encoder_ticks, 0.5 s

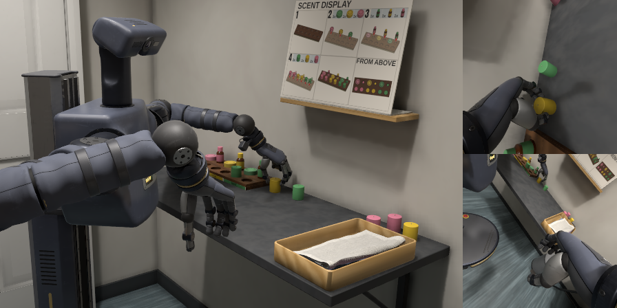R joints 84 105 -63 131 128 -75 -39, 304 -323 973, 0 0 -100, 39 92 0, 62, tips 15 9 125, 21 85 125, 4 85 126, -13 86 122, -27 88 109. L joints 101 102 -107 119 64 -52 13, 431 495 839, 3 24 -97, -99 14 0, 32, tips 15 -25 124, 23 -72 125, 6 -72 125, -10 -41 57, -22 -41 52. Torso joints 569. Base. Camera 436 -1190 1342, -9 97 -24, 100 9 1
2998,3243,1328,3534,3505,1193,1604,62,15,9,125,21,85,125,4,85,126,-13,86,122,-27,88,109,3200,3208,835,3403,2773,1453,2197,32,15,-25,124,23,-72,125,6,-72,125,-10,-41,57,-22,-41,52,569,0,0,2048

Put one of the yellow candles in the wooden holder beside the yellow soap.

2998,3243,1328,3534,3505,1193,1604,62,15,9,125,21,86,125,4,86,126,-13,86,122,-27,88,109,3211,3216,876,3418,2804,1406,2181,17,16,-36,121,23,-67,124,6,-67,123,-10,-42,56,-21,-41,52,569,0,0,2048
